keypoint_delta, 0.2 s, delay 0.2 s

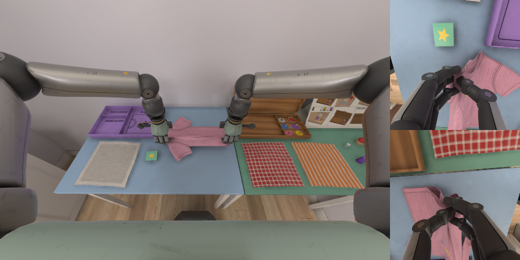R 166 552 370, 0 100 -1, 0 -1 -100, 0, tips 0 -10 143, 23 -12 141, 0 7 149, -23 -6 143. L -154 549 367, 0 100 -1, 1 1 100, 1, tips 0 11 145, 23 2 144, 0 -8 148, -23 5 144. Base. Head 0 52. Camera 1442, 0 79 62, 100 0 0

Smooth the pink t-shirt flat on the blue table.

R501487504501499502500499502t500521488i500499499m500480490r500493496 L499487504501500499501500508t500474485i500509495m500519491r500507496 B500500500
